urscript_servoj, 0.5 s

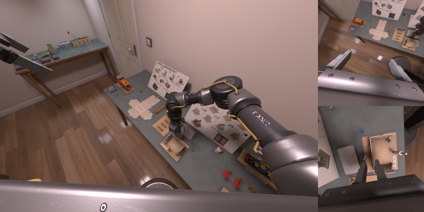R joints 81 2 -121 80 -71 3 119, 462 -114 124, -15 -20 -97, -77 63 -1, 24. L joints 5 130 36 129 -65 30 -60, 405 369 665, 51 -5 -86, -55 -79 -28, 110. Torso joints 935. Base. Camera 127 4 807, 64 3 -76, 4 -100 0
servoj([1.4167, 0.0311, -2.1128, 1.3910, -1.2309, 0.0574, 2.0714]) # right
rq_move(199) # right
servoj([0.0871, 2.2665, 0.6280, 2.2560, -1.1352, 0.5225, -1.0499]) # left
rq_move(0) # left
set_torso([0.935])
set_base([0.000, 0.000, 0.0000])

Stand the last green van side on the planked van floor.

servoj([1.5331, -0.1135, -2.3059, 1.3721, -1.1641, 0.0258, 1.3773]) # right
servoj([0.0882, 2.2721, 0.6318, 2.2544, -1.1343, 0.5273, -1.0463]) # left
set_torso([0.934])
